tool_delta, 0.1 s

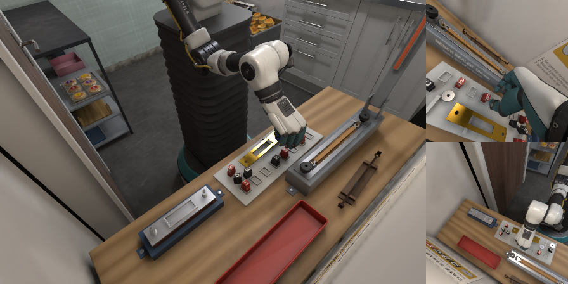R 163 479 432, 0 100 0, 65 0 -76, 10, tips 15 29 124, 15 63 124, 6 43 73, -10 40 65, -21 39 59. Base. Camera 551, -6 73 68, 100 8 0

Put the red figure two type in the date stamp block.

R500501501500500500506t499497500i500505501m500500500r500500500 B500500500
